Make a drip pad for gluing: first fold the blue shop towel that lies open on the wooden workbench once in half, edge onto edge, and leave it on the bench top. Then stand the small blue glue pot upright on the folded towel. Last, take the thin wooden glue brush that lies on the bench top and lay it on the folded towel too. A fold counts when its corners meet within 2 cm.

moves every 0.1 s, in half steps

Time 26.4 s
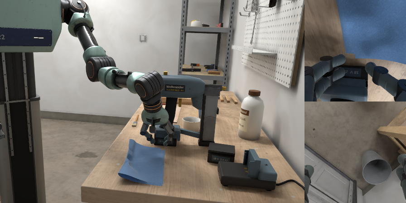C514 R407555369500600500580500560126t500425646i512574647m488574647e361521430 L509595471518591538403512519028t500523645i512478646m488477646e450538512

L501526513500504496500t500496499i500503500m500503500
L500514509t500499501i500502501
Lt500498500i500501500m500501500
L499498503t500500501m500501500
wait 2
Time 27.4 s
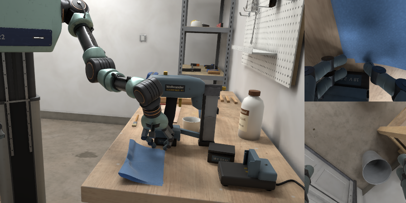C514 R407555369500600500580500560126t500425646i512574647m488574647e361521430 L509599472520590538403513521025t500521646i512479646m488480646e449539513

hold
L498504501
Lt500501500
Lt500502500
Lt500496500i500503500m500503500
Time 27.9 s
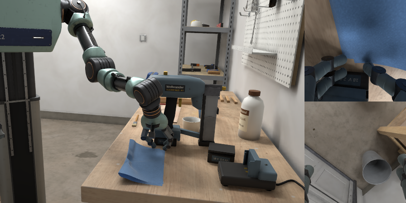C514 R407555369500600500580500560126t500425646i512574647m488574647e361521430 L509599472520590538403512521024t500521645i512479646m488480646e449538512

L503504501498500496500i500504500m500504500
L504504500497502493500i500504500m500504500
L505504502498504490500t500497500i500504500m500504500
L504504503498504492500i500501500m500501500
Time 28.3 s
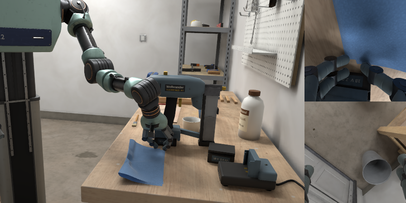C514 R406555369500600500580500560126t500425646i512574647m488574647e361521430 L510599471524590537404517522015t500516645i512484646m488484646e448540513

L504504503t500495498i500504499m500503499
L504504503498502496500t500491497i500506498m500506498
Lt500491497i500507498m500507498
hold
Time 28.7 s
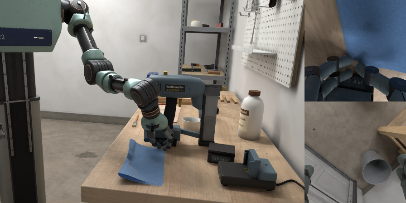C514 R407555369500600500580500560126t500425646i512574647m488574647e361521430 L511599471527590536405519523002t500508642i512488645m488490645e447541514

Lt500499500i500502500m500502500
Lt500509503i500497502m500495502
Li500496502
L497496504t500507503i500495503
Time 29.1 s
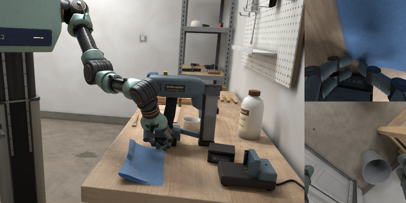C514 R407555369500600500580500560126t500425646i512574647m488574647e361521430 L511599471527590536405520523009t500513644i512487646m488487646e447541514

L497488504
L497486504t500503502i500498501
L498488501i500501499
hold
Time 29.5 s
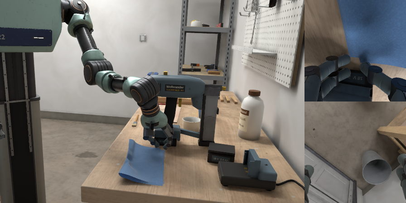C514 R407555369500600500580500560126t500425646i512574647m488574647e361521430 L511597471527590536405519523014t500516646i512485647m488486646e447542514

L498496501t500500499
hold
L501498502t500507499i500492500m500492500
L505496502501498502500t500513500i500486500m500486500
L508496503502498504500i500488500
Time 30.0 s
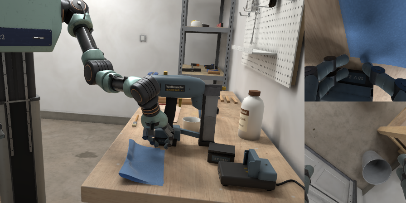C514 R407555369500600500580500560126t500425646i512574647m488574647e361521430 L511597471526590536404519523025t500522645i512480647m488480646e447541514

L510496502503498505500
L510496502i500497500m500497500
L510496502504498503500
L505496502
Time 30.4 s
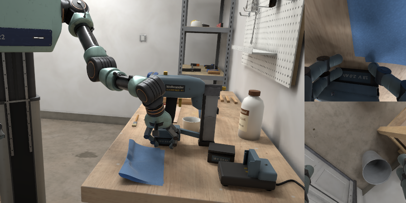C514 R407555369500600500580500560126t500425646i512574647m488574647e361521430 L513597471523590538404515522040t500529645i512472647m488472646e451537512

hold
hold
L497498504
hold
L499500503
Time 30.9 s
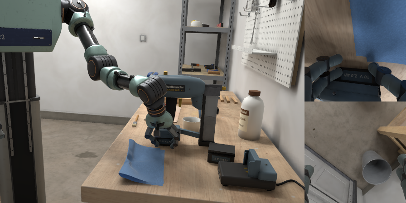C514 R407555369500600500580500560126t500425646i512574647m488574647e361521430 L514597471522589539403515522040t500529645i512472647m488472646e451536511

L498506501
L498508501
L498508501
L500504500
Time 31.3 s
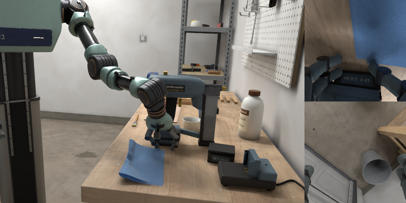C514 R407555369500600500580500560126t500425646i512574647m488574647e361521430 L514598471522589539403515521040t500529645i512472647m488472646e452535511

L501504502
L505504502
L510504502
L513504500
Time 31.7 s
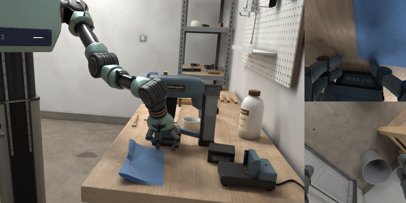C514 R406555369500600500580500560126t500425646i512574647m488574647e361521430 L515598471522589539403515522041t500530645i512472647m488472646e453534510

L514504502
L511504504t500499501
hold
hold
Lt500498500
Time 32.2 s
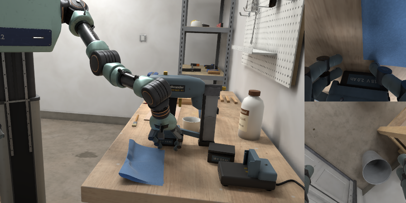C514 R406555369500600500580500560126t500425646i512574647m488574647e361521430 L517598470522590539403514521041t500530646i512472647m488472646e455531509

Lt500497500
R501494502 L501502506
R501480502e501478497 L501488506e502480499
R501462502e501460497 L500468504e501460497
R497450504e501450497 L497450504t500500499e501450497
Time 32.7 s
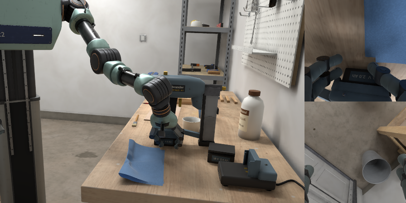C514 R407551369500600500580500560126t500425646i512574647m488574647e361517430 L518595470522589539403515521039t500528646i512472647m488472646e455528509

R495446504e501450497 L494446505t500501500e501452497
R495450504e503450496 L495448504e503450496
R497458504e501452497 L497456504t500501500e506446493
R499478503e500466500 L499476503e506456493
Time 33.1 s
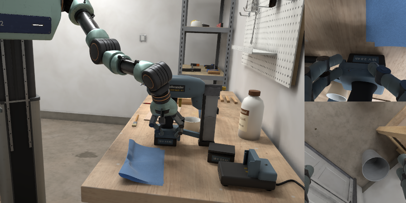C514 R407541369500600500580500560126t500425646i512574647m488574647e361508430 L517585471522589539403515522039t500529646i512472647m488472646e454519509

hold
hold
hold
hold
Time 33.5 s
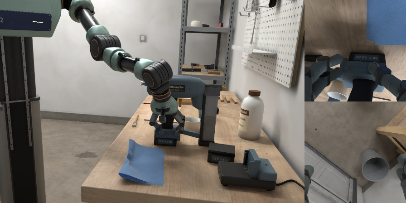C514 R407540369500600500580500560126t500425646i512574647m488574647e361506430 L518585471522589539403515522040t500529645i512472647m488472646e454517509

hold
L475500503495500504500
L452504505490500507500
L436506506488500508500
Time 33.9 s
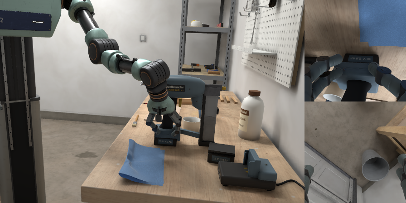C514 R407540369500600500580500560126t500425646i512574647m488574647e361506430 L513585471520591536403513521040t500529645i512472647m488472646e451522512

L430508506486498509500
L434508505486498509500
L436510506486498509500
R498498501 L444508504489500510500
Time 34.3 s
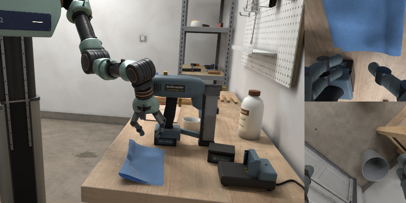C514 R407540369500600500580500560126t500425646i512574647m488574647e361506430 L499587471514595526402509519040t500529645i512472647m488472646e442532520

L457506502492500506500
L477502502
L492500502498498501500
hold
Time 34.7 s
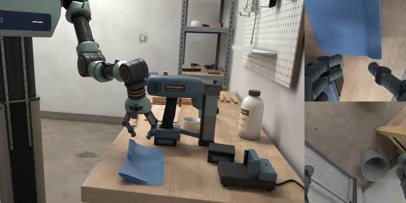C514 R407540369500600500580500560126t500425646i512574647m488574647e361506430 L493588471511597523402507518040t500529645i512472647m488472646e438535522

hold
Lt500509500i500494500m500493500
Lt500510501i500492501m500492501
Lt500510501i500492501m500492501
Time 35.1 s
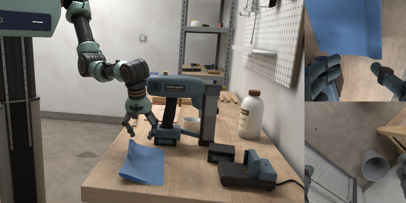C514 R407540369500600500580500560126t500425646i512574647m488574647e361506430 L493589471511597523402507518050t500535646i512468647m488468647e439535522

Lt500510500i500492501m500492501
Lt500510500i500492501m500492501
Lt500510499i500491500m500492500
Lt500510499i500491500m500491500
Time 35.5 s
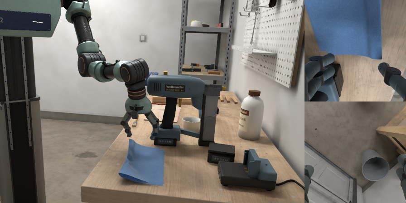C514 R407540369500600500580500560126t500425646i512574647m488574647e361506430 L493589471511597523402507518071t500547646i512459648m488459648e439535522

Lt500510499i500491500m500491500
Lt500509499i500491500m500491500
Lt500507499i500491499m500492499
Lt500505500i500491499m500494499
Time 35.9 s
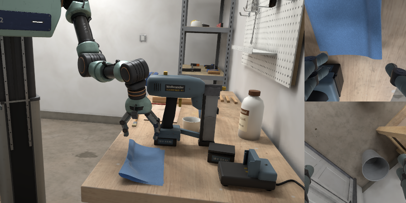C514 R407540369500600500580500560126t500425646i512574647m488574647e361506430 L493589471511597523402507518092t500557645i512448648m488448648e439535522

Lt500504500i500491499m500496499
Lt500503500i500491498
L497500504t500504500i500491498
L497504504i500491498
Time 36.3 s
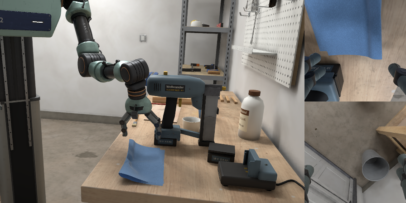C514 R407540369500600500580500560126t500425646i512574647m488574647e361506430 L493589471511597523402507518103t500562645i512438646m488445647e439535522

L499506503t500503500i500492498
L499508503t500503500i500494499
L500508504t500503500i500495499
L498510505t500503500i500496499
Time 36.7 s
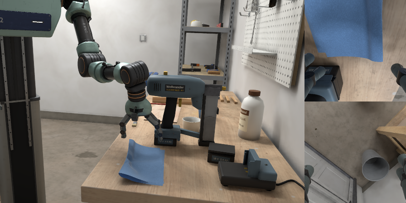C514 R407540369500600500580500560126t500425646i512574647m488574647e361506430 L493591472511597523402507518112t500566645i512429645m488445647e439535523

L500510504t500504499i500496499
L500510504t500504499i500496499
L500510504t500504499
L498512505i500497499
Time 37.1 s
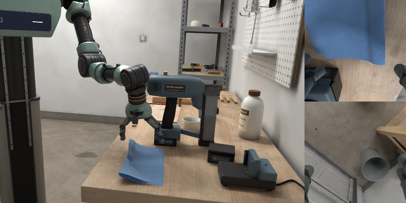C514 R407540369500600500580500560126t500425646i512574647m488574647e361506430 L493593472511597523402507518118t500570644i512425644m488445647e439536523

L498512505t500503499i500497499
L500512504
L499506503t500502500i500498500
Lt500502500i500498500
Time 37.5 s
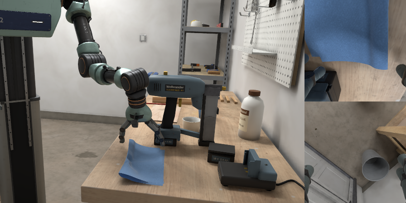C514 R407540369500600500580500560126t500425646i512574647m488574647e361506430 L493596473511597523402507518123t500573643i512422643m488445647e439536524

Li500498500
Lt500503499i500497499
Lt500497503i500500501
Lt500500501i500494497
Lt500507497i500494497
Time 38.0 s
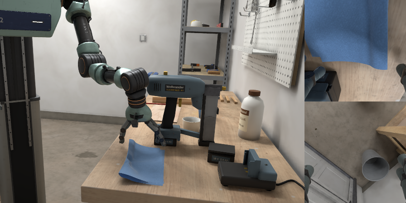C514 R407540369500600500580500560126t500425646i512574647m488574647e361506430 L493596473511597523402507518126t500574645i512417642m488445647e439536524

Lt500510495i500493496
Lt500510495
Li500497499
Lt500504498i500498499
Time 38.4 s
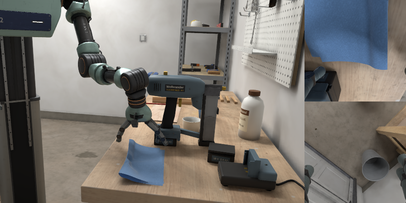C514 R407540369500600500580500560126t500425646i512574647m488574647e361506430 L493596473511597523402507518126t500585639i512411639m488445647e439536524

Lt500503498i500498499
Lt500503498i500497499
Lt500503498
Li500497499
Lt500503498i500497498
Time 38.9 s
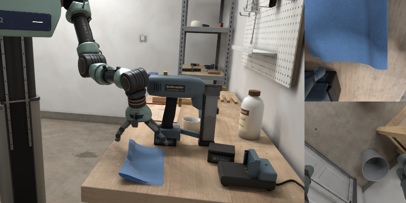C514 R407540369500600500580500560126t500425646i512574647m488574647e361506430 L493596473511597523402507518126t500589637i512407637m488445647e439536524

Lt500503498
L499500503501500502500t500504498
L497506504503500505500t500504498
L498512505504500509500t500503498
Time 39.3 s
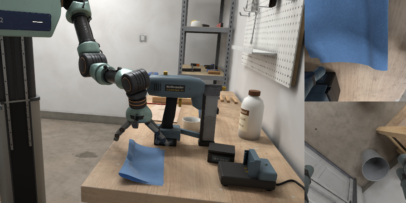C514 R407540369500600500580500560126t500425646i512574647m488574647e361506430 L493597473509597524402504518126t500594634i512405636m488445647e439535523

L497514504503500507500
L499514503t500501499
L498512501
L497510504
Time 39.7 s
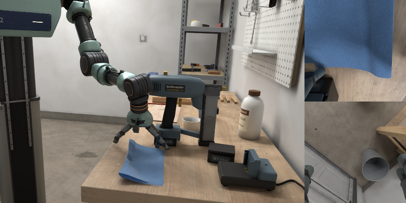C514 R407540369500600500580500560126t500425646i512574647m488574647e361506430 L493600473506597525402502518126t500595633i512405635m488445647e441534522

hold
Lm500499500
hold
hold
L503502501
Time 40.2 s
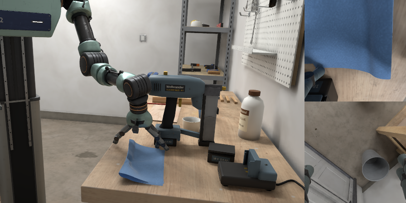C514 R407540369500600500580500560126t500425646i512574647m488574647e361506430 L493601473507597525402502518126t500595633i512405635m488444646e441534522

L506502499m500501500
L508502498
L511502499
L513502499
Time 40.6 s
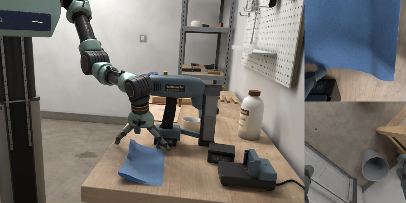C514 R406540369500600500580500560126t500425646i512574647m488574647e361506430 L495601473507597525402503518126t500595633i512405635m488447646e442533521

L511502499
hold
hold
L502502504
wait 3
L501504502
hold
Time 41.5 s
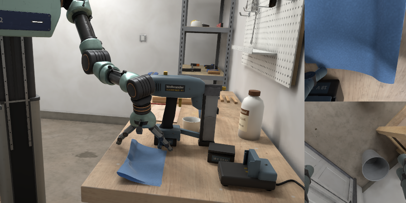C514 R406540369500600500580500560126t500425646i512574647m488574647e361506430 L496601472507597525402503518126t500595633i512405635m488448646e444532520

L499504503
hold
Lm500498501
Li500505503
Li500508505
Li500508505m500499500
Li500508505
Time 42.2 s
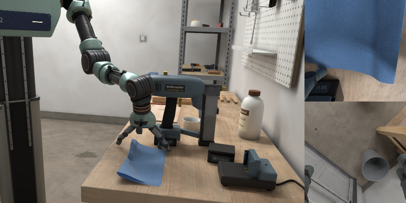C514 R406540369500600500580500560126t500425646i512574647m488574647e361506430 L496601472508597525402503518126t500595633i512412639m488448647e443532520

Li500507504
hold
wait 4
Li500502501m500495500
Lm500494499
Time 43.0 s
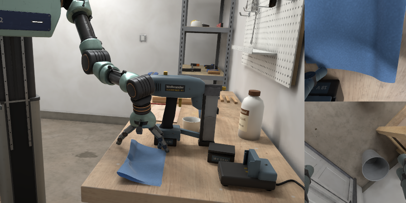C514 R407540369500600500580500560126t500425646i512574647m488574647e361506430 L496601472508597525402503518126t500595633i512417643m488448646e443532520

Lt500499501m500492499
Lm500492499
Li500503501m500494499
Li500506503m500498501
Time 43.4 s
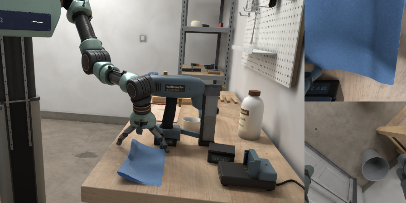C514 R407540369500600500580500560126t500425646i512574647m488574647e361506430 L496601472508597525402503518126t500594634i512417643m488439645e443532520

Lt500501499i500507503
hold
Li500508504m500499501
Li500507503m500498500
Li500506503
Lm500497500
Li500505503
hold
Lm500498500
Li500506503
